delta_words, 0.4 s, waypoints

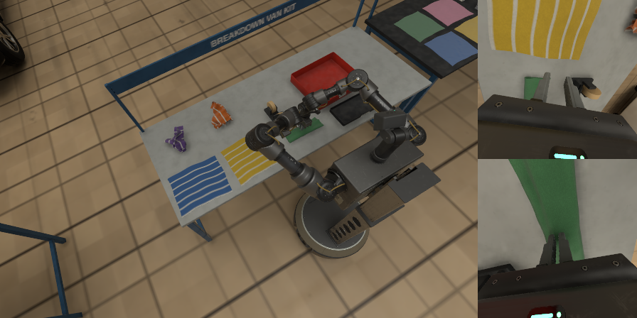R 277 1375 899, 0 100 0, 45 0 -89, 8. L 113 1261 805, -19 93 32, -46 -37 81, 28. Base. Camera 1407, -8 89 45, 100 9 0

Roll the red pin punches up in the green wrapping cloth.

R down 4 open 1 B500500500
